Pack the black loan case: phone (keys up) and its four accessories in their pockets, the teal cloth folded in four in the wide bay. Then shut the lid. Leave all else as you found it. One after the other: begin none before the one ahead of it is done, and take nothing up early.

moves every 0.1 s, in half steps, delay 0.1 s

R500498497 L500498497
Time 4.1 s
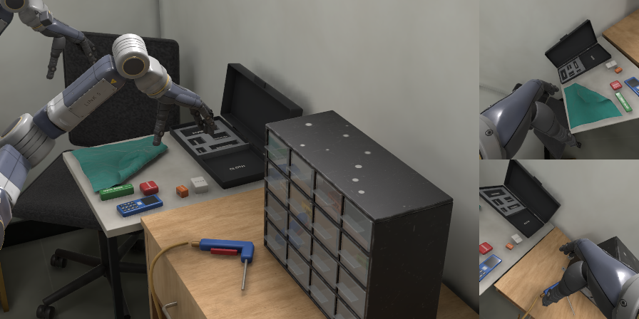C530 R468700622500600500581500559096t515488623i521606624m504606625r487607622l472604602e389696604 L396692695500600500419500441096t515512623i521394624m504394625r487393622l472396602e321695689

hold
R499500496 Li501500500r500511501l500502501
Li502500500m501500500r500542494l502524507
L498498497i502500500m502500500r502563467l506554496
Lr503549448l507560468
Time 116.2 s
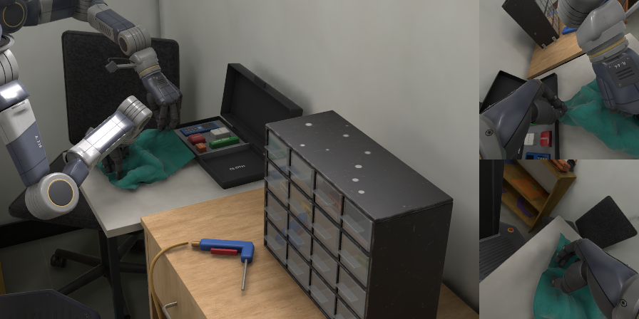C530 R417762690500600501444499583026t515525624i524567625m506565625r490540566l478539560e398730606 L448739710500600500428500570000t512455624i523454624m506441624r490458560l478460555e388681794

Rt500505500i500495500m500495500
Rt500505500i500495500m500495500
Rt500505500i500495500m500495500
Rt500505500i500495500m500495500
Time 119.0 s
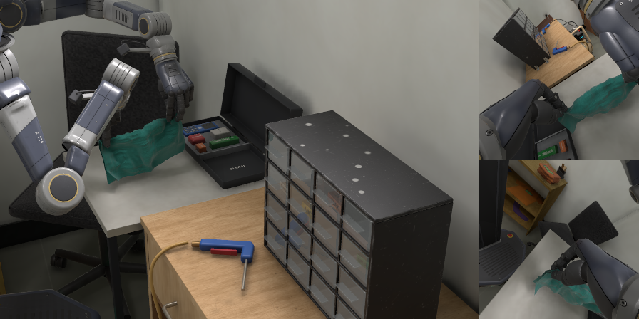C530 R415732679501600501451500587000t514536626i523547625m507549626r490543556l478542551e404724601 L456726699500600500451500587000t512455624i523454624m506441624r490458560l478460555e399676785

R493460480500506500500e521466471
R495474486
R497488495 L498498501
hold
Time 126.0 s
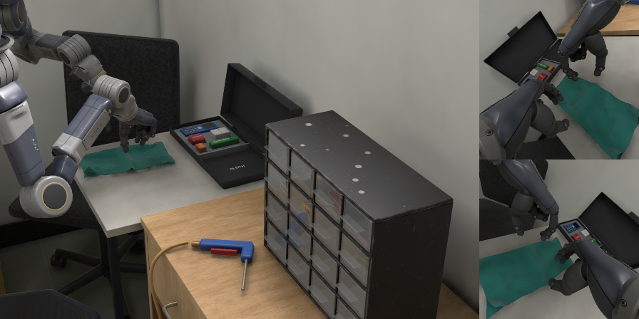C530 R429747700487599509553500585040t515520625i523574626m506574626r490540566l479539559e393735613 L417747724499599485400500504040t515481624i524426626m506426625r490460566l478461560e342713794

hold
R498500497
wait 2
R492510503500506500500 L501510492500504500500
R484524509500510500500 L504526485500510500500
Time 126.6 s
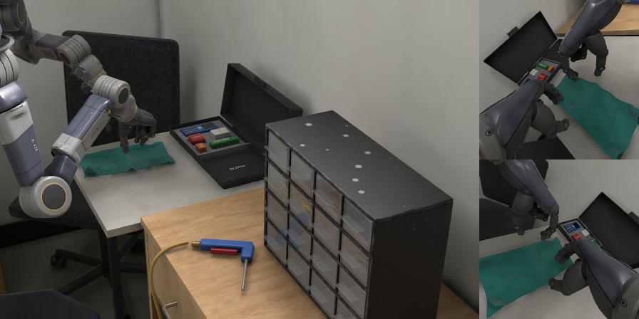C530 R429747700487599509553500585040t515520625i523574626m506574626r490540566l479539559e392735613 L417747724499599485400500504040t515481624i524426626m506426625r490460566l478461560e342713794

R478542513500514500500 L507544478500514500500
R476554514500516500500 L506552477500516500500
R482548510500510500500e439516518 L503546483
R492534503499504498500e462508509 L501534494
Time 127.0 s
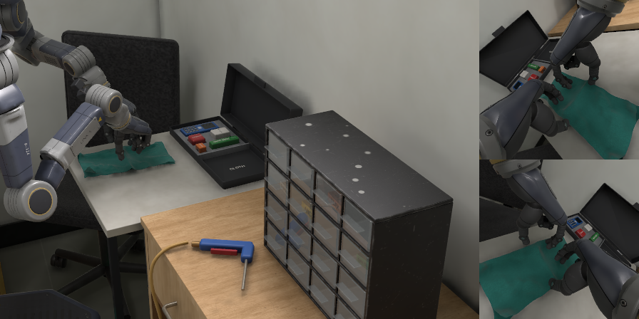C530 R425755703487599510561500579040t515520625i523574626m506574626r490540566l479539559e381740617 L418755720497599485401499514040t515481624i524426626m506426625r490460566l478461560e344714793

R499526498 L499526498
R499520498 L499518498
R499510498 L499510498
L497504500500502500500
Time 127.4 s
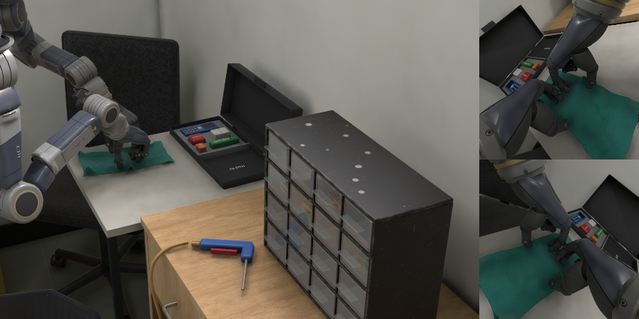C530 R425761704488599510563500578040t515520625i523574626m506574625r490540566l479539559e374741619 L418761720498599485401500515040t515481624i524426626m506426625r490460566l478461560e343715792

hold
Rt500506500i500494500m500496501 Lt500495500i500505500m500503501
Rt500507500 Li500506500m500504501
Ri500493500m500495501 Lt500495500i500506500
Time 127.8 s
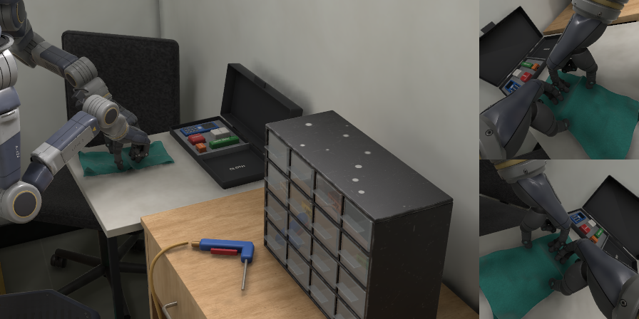C530 R425761704489599510563499578035t515522625i523571626m507572625r490540566l479539559e373741619 L418762720498599485401500516036t515479624i524428626m506427625r490460566l478461560e343715792

Rt500505500i500493500m500495500 Lt500496500i500506500m500504500
Rt500505500i500493500m500494500 Lt500496500i500506500m500505500
Rt500505500i500493500m499494500 Lt500496500i500506500
Rt500505500i500493500m499495500 Lt500496500i500506499m500505500
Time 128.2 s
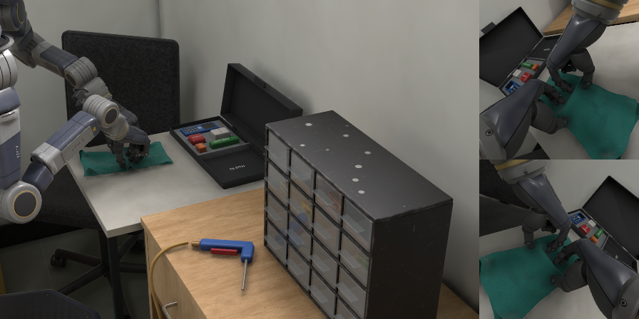C530 R425761704489599510563499578023t515528625i524563626m507569625r490540566l479539559e373741619 L418762720498599485401501516026t515474624i524435626m507430625r490460566l478461560e343715792

Rt500505500i500493500m499499500 Lt500496500i500506500
Rt500505500i500492499 Lt500496500i500505500m499505500
Rt500505500i500492499 Lt500496500i500505500m499505500
Rt500505500i500493499 Lt500496500i500506500m499505500
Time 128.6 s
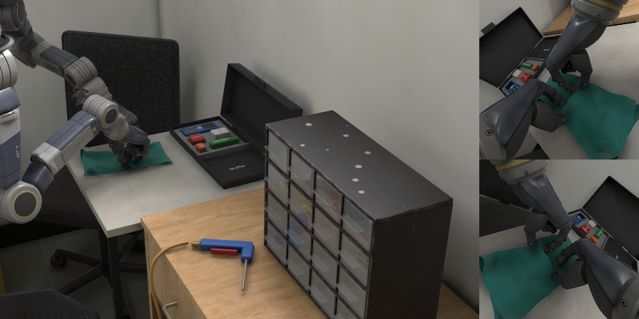C530 R425761704489599510562499578012t515534625i524555626m507567625r490540566l479539559e373741619 L418761719498599484401501516017t515469624i524442626m507432625r490460566l478461560e343715792

Rt500506500i500494499 Lt500496500i500506500m500506500
Rt499506500 Lt500496500i499507499m500506500
Rt500508499 Lt500495500i499507498m500506499
Rt500508499 L497506502t499495500m499507499
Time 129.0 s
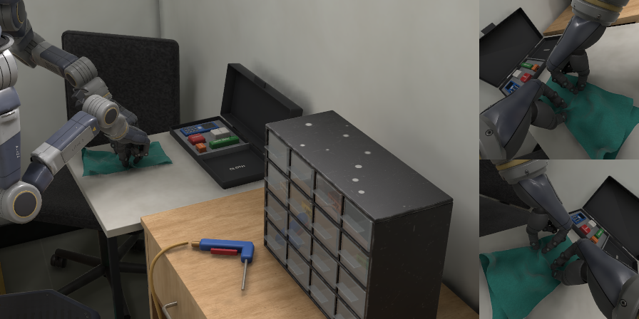C530 R424761704489599510562499578005t515539625i525549625m507567625r490540566l479539559e373741619 L419761719498599484401501516009t516465625i524448626m507435626r490460566l478461560e343715792

Ri498499500 Lt499495500m499507499
Rt501507497i498497499m500497499r500500499l500500499 Lt500494499m499507499
Rt501512496i497492497m500493499r500500497l500500497 Lt500492499m499502499
Lt500492499
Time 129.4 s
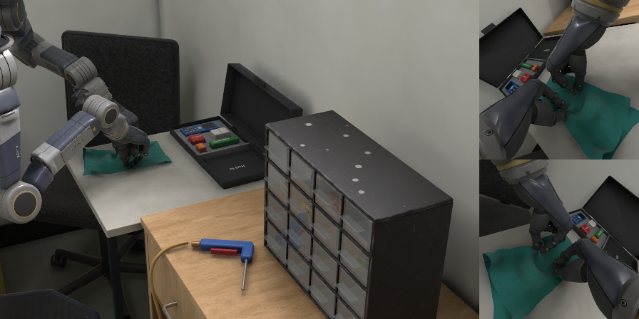C530 R424761704489599510562499578002t514542625i525551626m507567625r490540566l479539559e373741619 L419761719498599484401501516003t515462625i525450625m507438626r490460566l478461560e343715792

Rr500500497l501500497 Lt500495498i499502499m499503499
Rr500500497 Lt501492496i498505498m500506498r500500498l501500498
Rm499497499r500500497l501501498 Lt501490496i497506498m500507498r500500497
Rr500500497l500500498 Ll501500497
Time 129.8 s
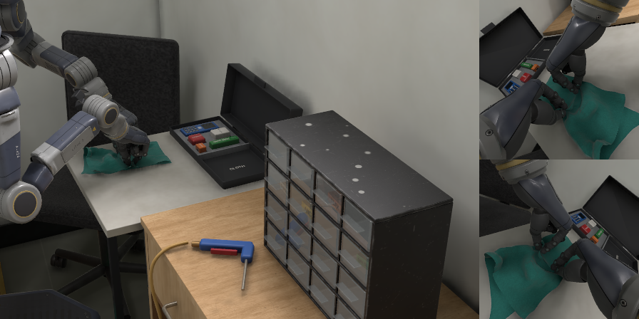C530 R424761704488599510562499578000t513548624i524548625m507564625r491540561l479540555e373741619 L418761719498599484401501516000t515459624i525449626m507439625r490460565l479461559e343715792

Rr500500497l500500498 Lr500500497
R499502496l500500498 L498502504r500500497l501500497
R501492494r499501498l500501498 L498492504r500500497
R500480497 L497482502r500500497l500500498
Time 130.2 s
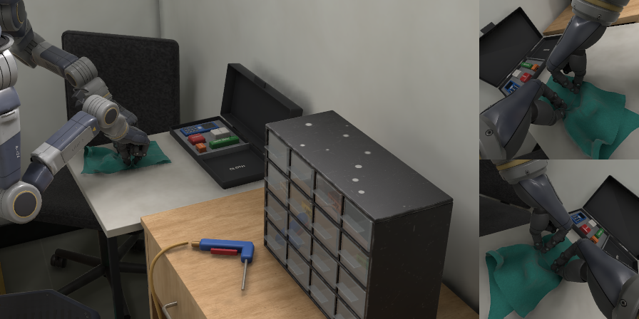C530 R424762704488599510562500578000t513548623i524548625m506563624r491540559l479540553e373741619 L418761719498599484401500516000t514458624i524448626m507440625r491460561l479461556e343715792

R499464498r500501499l500501499 L497464500t501493498r499500497l500500498
R499452498r500501499l500501499 L499450498t501495499i499505498m499501500r499499498l500499498
R499444498 L499446498t501496499r499498500l500499499
R497444500r500501499 L499446498l500499501
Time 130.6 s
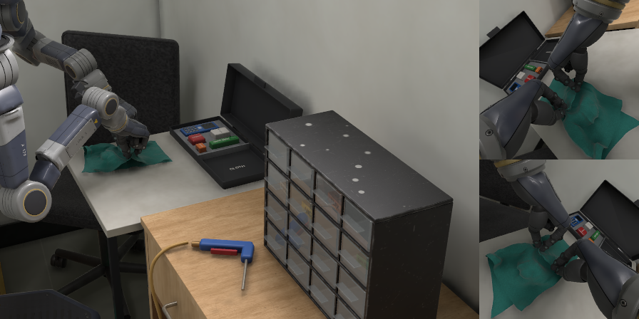C530 R425753703488599509563500578000t513548623i524548625m506562624r490541557l478542551e384739617 L418753720498599485401500515000t514458624i524448626m506442625r490460558l479460553e346713794

R497456500r500502499 L499456498r500499502
R497470500 L496470498
R499484498 L496484498
L499494498
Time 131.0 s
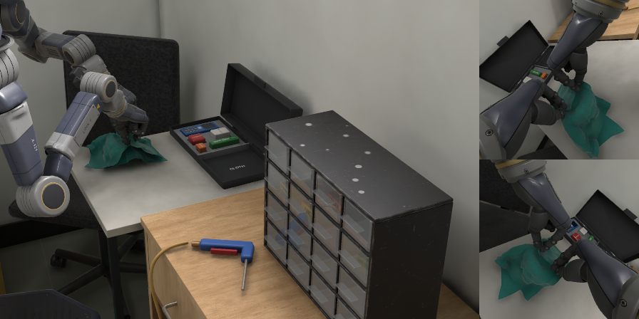C530 R425745703488599509563500578000t513548623i524548625m506562624r490543556l478542551e391736617 L418745720497599485401500515000t514458624i524449626m506442625r490458560l478459554e348712794

Ll500501501
hold
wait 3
R499500498
hold
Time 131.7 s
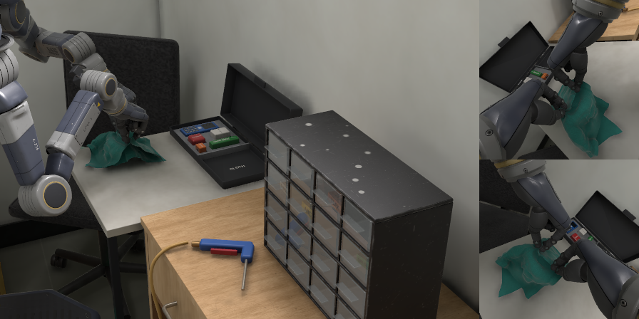C530 R425745703488599509563500578000t513548623i524548625m506562624r490543556l478542551e391736617 L418745720497599485401500516000t514458624i524449626m506442625r490458560l478460555e349712794

hold
R499500498
R500500497503500500500 L498496497e508494501
R501498494507500503500 L500492493503500500500
R501496487511500505500 L504484488507500503500
R503494481517500507500 L506474481511500505500
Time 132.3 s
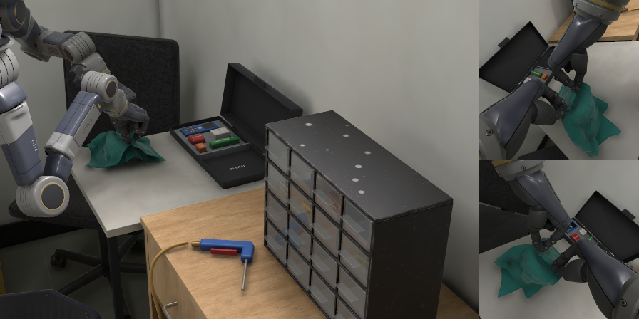C530 R425745703487598512563499578000t513548623i524548625m506562624r490543556l478542551e389737616 L418744719497599485401499515000t514458624i524449626m506442625r490458560l478460555e351712795

R506492477524500510500e437516497 L507466475513500505500
R509490474530500511500 L509462472516500506500
R510486476530500511500 L510460469516498506500
R508480477526500509500 L509456467513498505500
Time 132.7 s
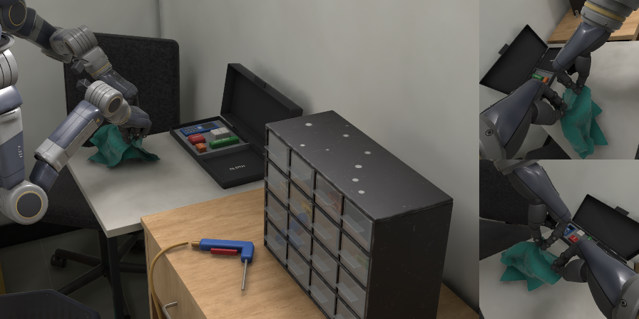C530 R427742699480593531563488577000t513548623i524548625m506562624r490543556l478542551e373741618 L421736714493600497401493515000t514458624i524449626m506442625r490458560l478460555e375710788

R508468477520498508500 L510450469509496503500
R510456479513496505500 L507444471506492501500e584460463
R510446479507496503500 L506438474503490500500e578438475
R511438480501496502500 L506436477500488500500e569420484
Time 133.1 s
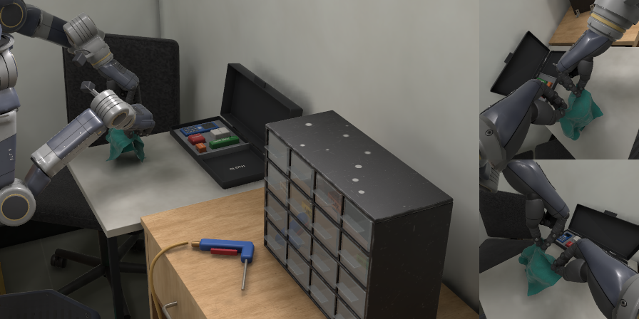C530 R429734694475587543563481576000t513548623i524548625m506562624r490543556l478542551e377740614 L422725708491600502401491510000t514458624i524449626m506442625r490458560l478460555e394701780

R517442483500494500500 L512440479497486500500e557416487
R530452484 L522452480499486498500e546426485
R545466484502496499500 L537466479499486498500e536432485
R560482485502498496500 L554482479499488498500e527436486
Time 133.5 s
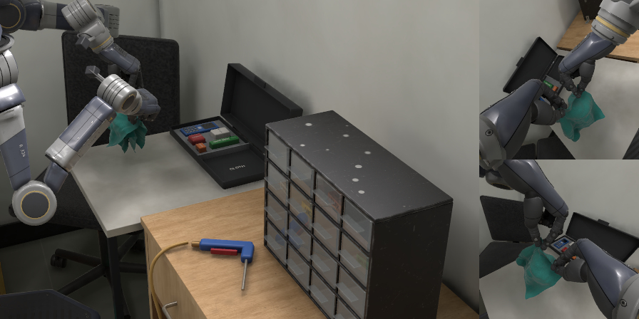C530 R433724691473587542560481578000t513548623i524548625m506562624r490543556l478542551e389734607 L426714704491600501400491501000t514458624i524448626m506442625r490458560l478460555e403687778

R572492484501498494500 L565492481500488497500e522462482
R576496483501498494500 L570496481502488496500e522482472
R577498485503498493500 L571498480502488496500e523486467
R577500485503500493500 L570498481500486497500t502494498i499505498l501499499e522488465
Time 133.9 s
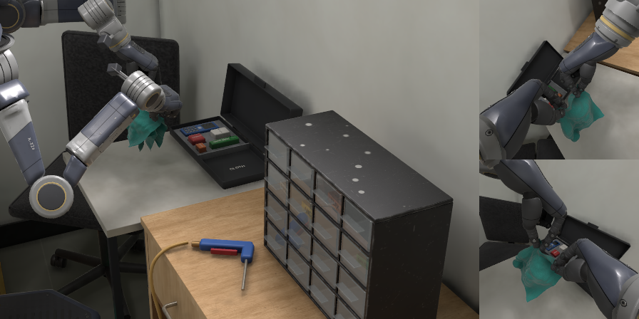C530 R451721687475587542558478579000t513548623i524548625m506562624r490543556l478542551e402727603 L441712699493600501401493490000t514458624i524448626m506442625r490458560l478460555e410677771

R576498486501500494500 L570498481500486497500i498506498m500502499r500500499
R576498486501498494500 L570498481502488496500t502493498m500503499l500499498
R576498486501498494500 L570498481502488496500t502492497i498507498r500499498
R577498488503500493500e539464504 L571498480502488496500r500499498l500499498
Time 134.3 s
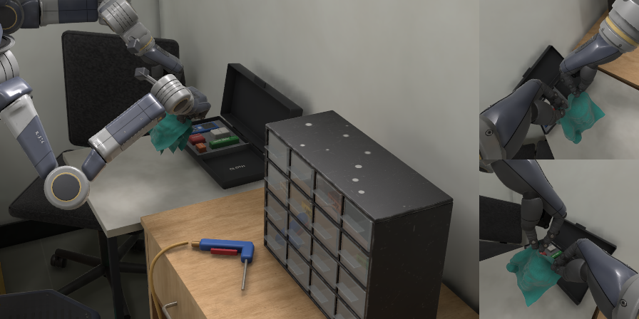C530 R466721684478588543556475579000t513548623i524548625m506562624r490543556l478542551e409722603 L455711695494600501402494481000t514458624i524449626m506442625r490458559l478459554e413676764

R577498488503500493500 L570498481500488497500t502491497m500503498r500499498
R576498486500498493500 L570498481499488496500
R574498487500498493500 L572496481502488496500r500500499l500500499
R574498487503500493500 L571496480502488496500
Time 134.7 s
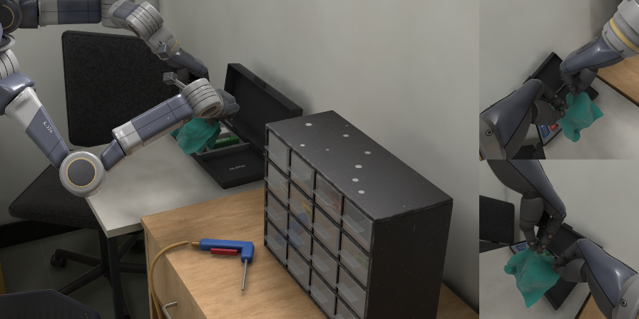C530 R486721681481588543553472580000t513548623i524548625m506562624r490543556l478542551e420712605 L474711690495600502404496471000t514458624i525449626m506443624r490457557l478458552e418673750

R571498487501500494500 L567498480502488496500r500500499
R565498489501500494500 L561498482502488496500
R551498493501500494500 L550496487500490497500
R534498496 L531496493500494497500
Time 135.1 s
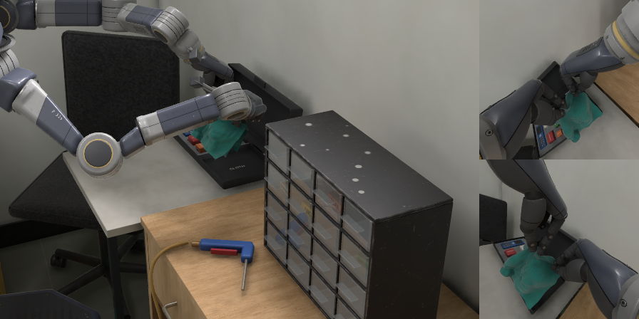C530 R500721678484588545552469580000t513548623i524548625m506562624r490543556l478542551e426706609 L487711686496600503407498463000t514458624i525449626m506443624r490457556l478458551e419671739

R516498499 L515498497
R503498500 Lt502492498
Lt502495499i498505499m500501500r500500501l501500501
Lr500501502l501501502
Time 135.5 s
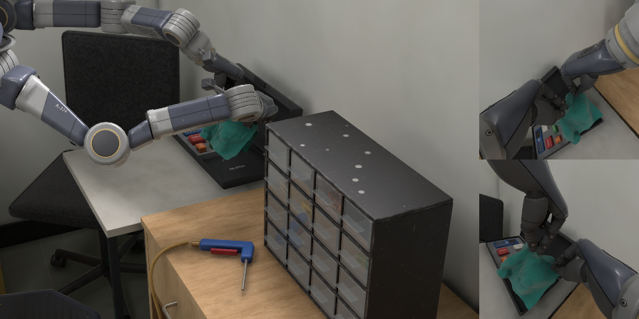C530 R505721677485588545551468580000t513548623i524547625m506562624r490543556l478542551e429702612 L492711685497600503408499461000t514458624i525449626m506443624r490457556l478458551e420670734

Lr500501503
Ll500501502
Lr500500502
R498498504 L495498503
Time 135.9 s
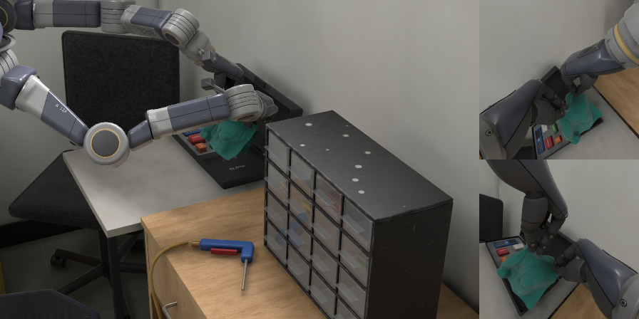C530 R505721677485588545551468580000t513548623i524547625m506562624r490543556l478542551e429702612 L492711684497600503408499461000t514458625i524449626m506442625r490458559l478460554e420670734

Ll501500501
hold
hold
R496498501
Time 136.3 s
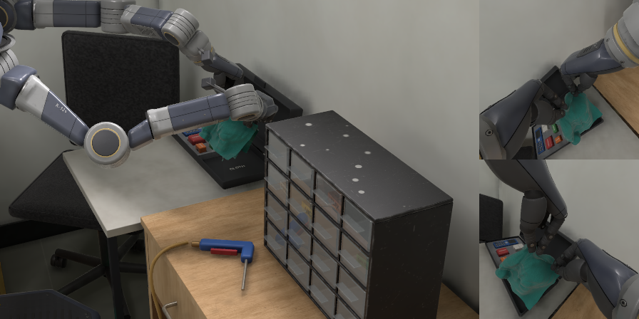C530 R505721677485588545551468580000t513548623i524547625m506562624r490543556l478542551e429702612 L492711685497600503408499461000t514458625i524449626m506442625r490458560l479460555e420670734

hold
hold
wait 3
R488496501499496498500 L486498500499500498500
R474494498497492500500 L471498496497502495500
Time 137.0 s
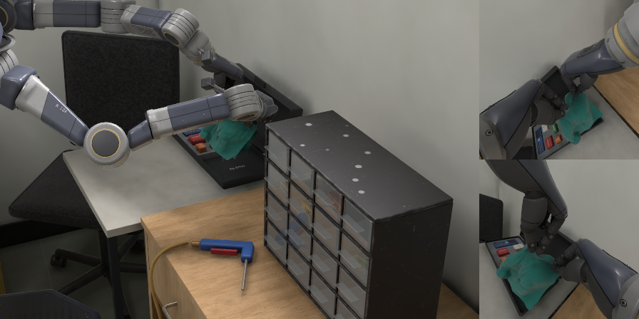C530 R505721677485588545551468580000t513548623i524547625m506562624r490543556l478542551e429702612 L492711685497600503408499461000t514458625i524449626m506442625r490458560l479460555e420670734

R453490496493484500500e497498485 L447498493496502491500
R437486493490478502500e495496479 L425498491495504489500
R424482492487474502500e493498480 L410498487492506486500e493516549
R417482492486472500500e492502481 L402498485494506485500e491516543
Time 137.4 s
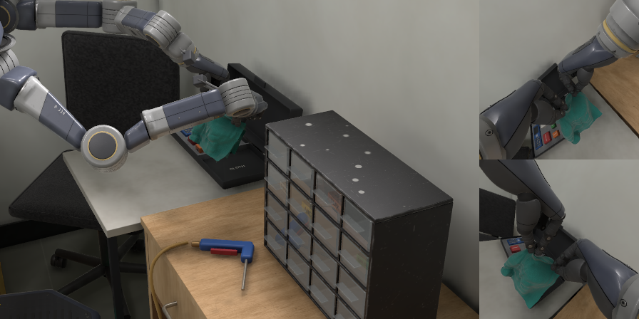C530 R496719676480590539542472586000t513548623i524547625m506562624r490543556l478542551e428703608 L482711683504600500407504462000t514459625i524449626m506442625r490458560l479460555e419673742

R414482492486470500500e491502484 L399500485494506485500t502493498e491518533
R414482492487470499500e492500486 L401500484492506486500i499505498m500502499r500500499l500500499e496520525
R412482493487470499500 L403500483492508486500t502492497i498506498m500503499r499500498e494520516
R412482493487468499500 L405502483492508486500t502491497l500499498e496520508
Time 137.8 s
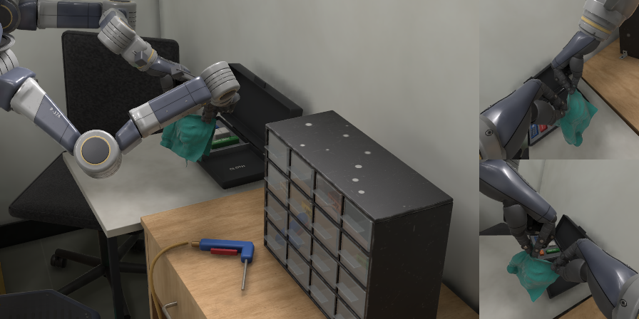C530 R478715673474594524522482596000t513548623i524547625m506562624r490543556l478542551e425704604 L461711679516599495407513466000t514459625i524449626m506442625r490458560l479460554e417677750

R417482492487470499500 L411502484492506486500t502490497i498506498r500499498l500499498e498518497
R428484494489474498500 L422500486494506487500t502491497r500499498e499512488
R446488496492482499500 L442500490494504492500t502492498i499506498m500502499e500508490
R466492500494488499500 L464500494497502495500t502494498i499505498m500501499
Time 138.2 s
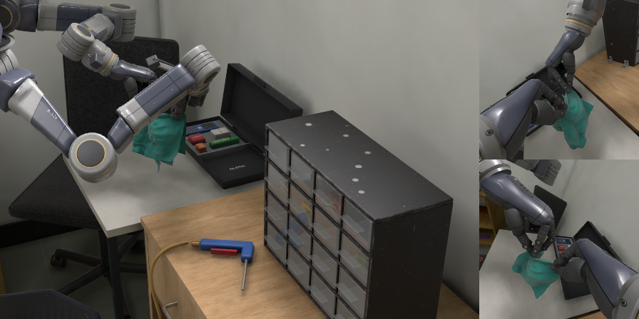C530 R460712671472596509501491600000t513548623i524547625m506562624r490543556l478542551e424704601 L443711676527596488407522470000t513458624i524449626m506443625r490457557l478459552e417681750

R484496501 L483500497499502498500t502501499i500498500m500497500r500500502l500500501
R494498502 L493498500t501513500i501486501m500489500r500502504l501503503
Lt502520500i500478501m500484501r500502507l500501504
L498498501t501519500i500480500l500501503
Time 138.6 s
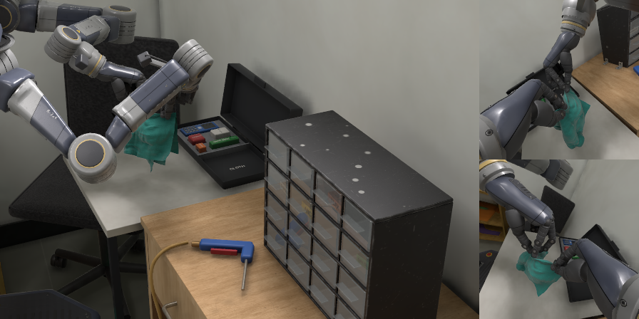C530 R456711671472596506496493600000t513548623i524547625m506562624r490543556l478542551e424704601 L438711675529595486407524471012t515466624i525443627m506435625r490459560l479461554e417681748

Lt500511500i499488499r500500505
Li499495499r500500502l501500502
Lr500500501
Ll500500502
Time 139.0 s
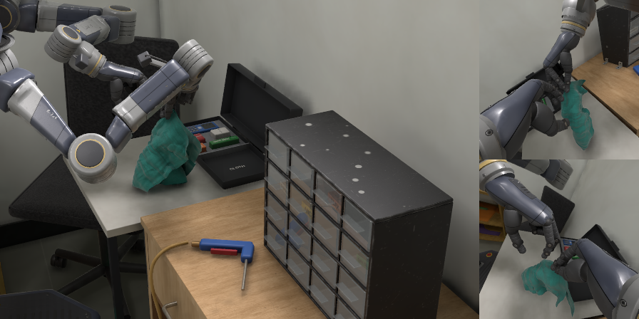C530 R456711671472596506496493600000t513548623i524547625m506562624r490543556l478542551e424704601 L438711675528595486407523471039t515481625i524427626m506426626r490459566l478461557e417681748

Ll500500502
hold
hold
hold
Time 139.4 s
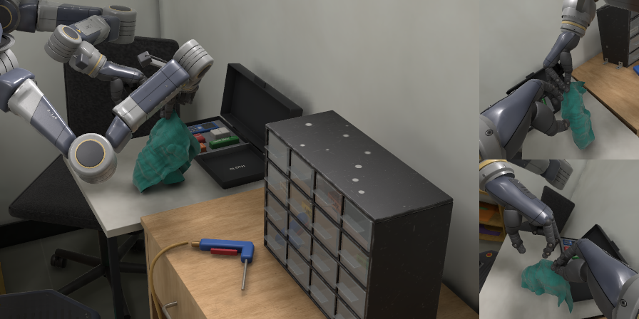C530 R456711671472596506496493600000t513548623i524547625m506562624r490543556l478542551e424704601 L439711675528595486407523471040t515481625i524426626m506426626r490460566l478461559e417681748

R496494501500498497500
R496486501501496494500
R494476502503496491500 L492498506500502500500
R493468500505494487500 L481500515500508500500
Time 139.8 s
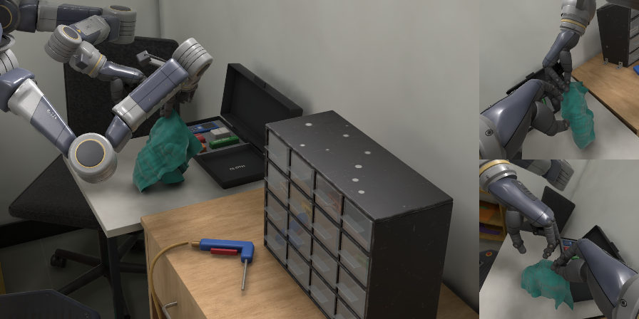C530 R456710671474596506494493600000t513548623i524547625m506562624r490543556l478542551e424704601 L439711675528595486407523471040t515481625i524426626m506426626r490460566l478461559e417681748

R492460499507490483500 L471500528500514500500
R490458500507490483500 L458500541500522500500
R490458502507490483500e506480491 L451504549501528502500e471502584
R490458502507490483500e506470481 L454514549504530502500e461498591
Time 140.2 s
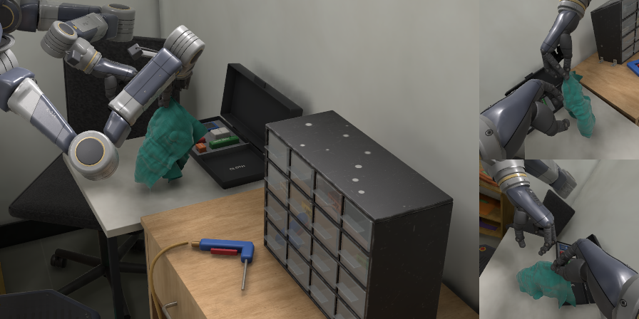C530 R455702670486599510486488598000t513548623i524547625m506562624r490543556l478542551e425700599 L432711681526595483404523484040t515481625i524426626m506426626r490460566l478461559e413682762

R483464497506490484500e501474477 L462526543508532504500
R473476492505488489500e496490483 L470536538512534506500
R464488491504488492500 L475542534513536508500
R459500490502490496500e485512486 L478544535513536508500
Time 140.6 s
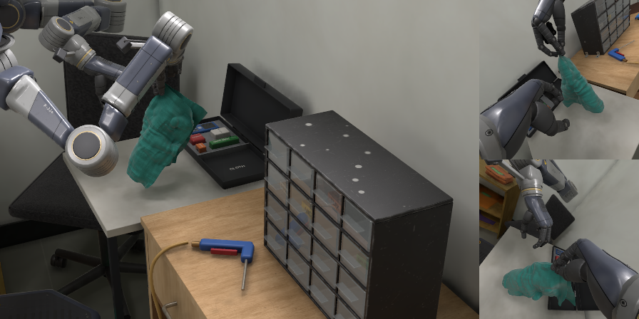C530 R451695670496599513477486596000t513548623i524547625m506562624r490543556l478542551e424698595 L424718691518597484402520509040t515481625i524426626m506426626r490460566l478461559e402682780

R458508488500490500500e483504475 L478544535513534508500
R455510488500490500500e481500472 L477542533513534508500
R455508488500492500500e482508481 L478542532512534506500
R456510486500492500500e481510484 L478544532512534506500
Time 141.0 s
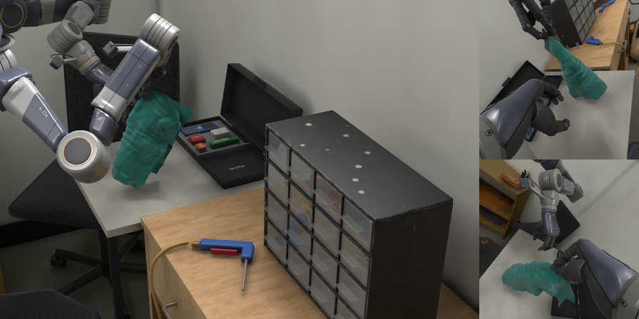C530 R443696668497599514470486594000t513548623i524547625m506562624r490543556l478542551e421698591 L420726697510599489407513533040t515481625i524426626m506426626r490460566l478461559e392680791

R459512490498490501500e481502477 L478544532513534508500
R462516490498490501500e481500477 L479542529511532509500
R475524496498492501500e488508489 L484534526509528506500
R503536508497496500500e496512505 L488524518508520504500
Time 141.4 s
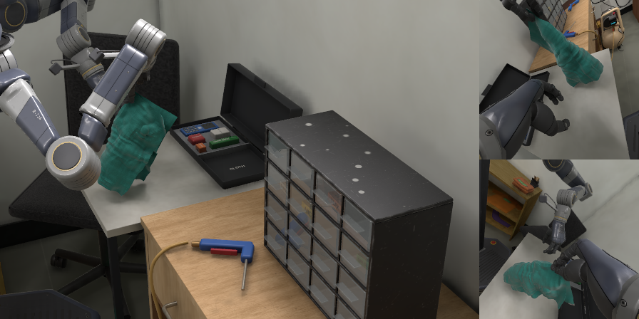C530 R434700665495599512463487592000t513548623i524547625m506562624r490543556l478542551e416700586 L415737705502600497419503559040t515481625i524426626m506426626r490460566l478461559e381671800

R525542519496498498500 L492514510504512502500
R535544522496498498500
R536544521496500498500
R536544521496500498500 L497498500
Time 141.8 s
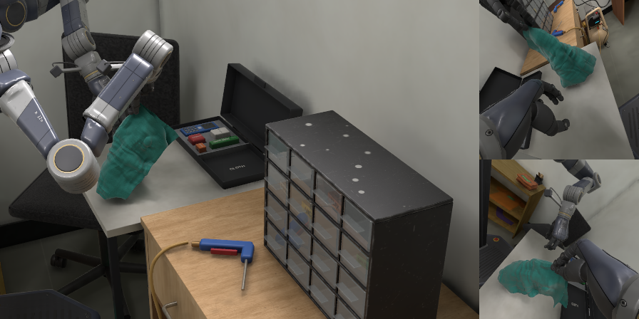C530 R438708668496599510461489592000t513548623i524547625m506562624r490543556l478542551e417702589 L414740707500600500424500565040t515481625i524426626m506426626r490460566l478461559e381669800

R536542521496500498500
R536542521495500496500
R536542521495500496500e515498519
R538544523496500498500e517498520
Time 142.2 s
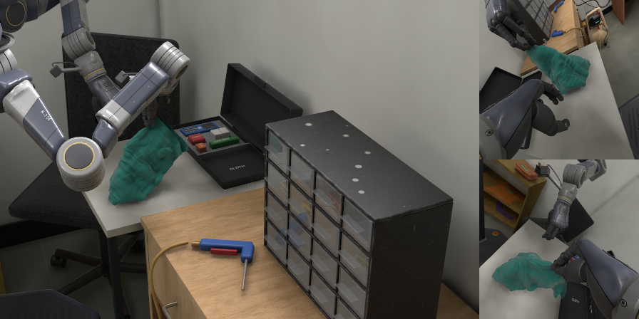C530 R447718673497600507461493592000t513548623i524547625m506562624r490543556l478542551e420703594 L413740707500600500424500565040t515481625i524426626m506426626r490460566l478461559e381669800

R538542523496500498500e516498523
R536542521495500496500
R536542521
R536542521498502497500e511510534
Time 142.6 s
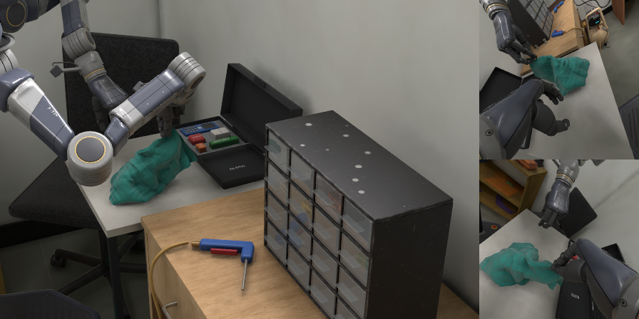C530 R457729678498600503461497592000t513548623i524547625m506562624r490543556l478542551e424703600 L414740707500600500424500565040t515481625i524426626m506426626r490460566l478461559e381669800

R530538518496502498500
R522528514496500498500
R515516507
R505506504
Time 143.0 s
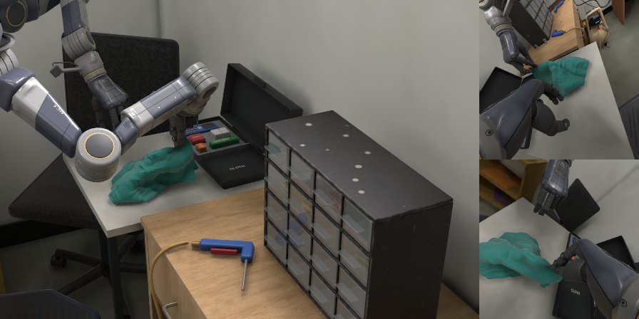C530 R463737681499600500461500592000t513548623i524547625m506562624r490543556l478542551e426704605 L414740707500600500424500565040t515481625i524426626m506426626r490460566l478461559e381669800

hold
R497498500
hold
hold
hold
